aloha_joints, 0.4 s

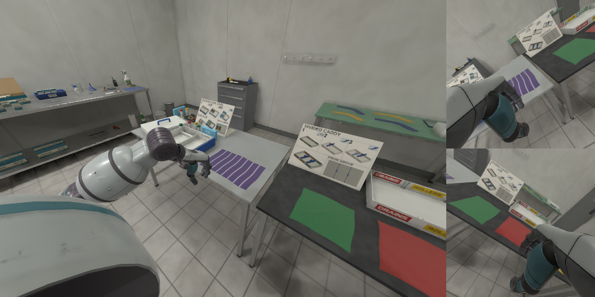R joints 86 102 -82 139 55 -52 51, 460 -424 232, 1 0 -100, 100 0 1, 60, tips 22 18 153, 30 98 155, 6 98 155. L joints -6 56 31 139 54 -82 26, 457 433 227, 0 -1 -100, -100 0 0, 35, tips 21 -30 153, 30 -86 154, 6 -86 154. Torso joints 525. Base. Head 39 34. Camera 151 55 698, 65 52 -56, 63 -78 0
[-0.112, 0.975, 0.539, 2.418, 0.946, -1.430, 0.453, 0.30, 0.021, -0.030, 0.153, 0.030, -0.086, 0.154, 0.006, -0.086, 0.154, 1.494, 1.774, -1.431, 2.429, 0.957, -0.900, 0.890, 0.51, 0.022, 0.018, 0.153, 0.030, 0.098, 0.155, 0.006, 0.098, 0.155, 0.525, 0.000, 0.000, 0.000, 0.678, 0.589]

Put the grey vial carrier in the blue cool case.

[-0.112, 0.975, 0.540, 2.418, 0.947, -1.430, 0.452, 0.30, 0.022, -0.030, 0.153, 0.030, -0.086, 0.155, 0.006, -0.086, 0.154, 1.494, 1.774, -1.431, 2.428, 0.957, -0.900, 0.890, 0.50, 0.022, 0.018, 0.153, 0.030, 0.099, 0.155, 0.006, 0.099, 0.154, 0.525, -0.003, 0.023, -0.010, 0.678, 0.589]
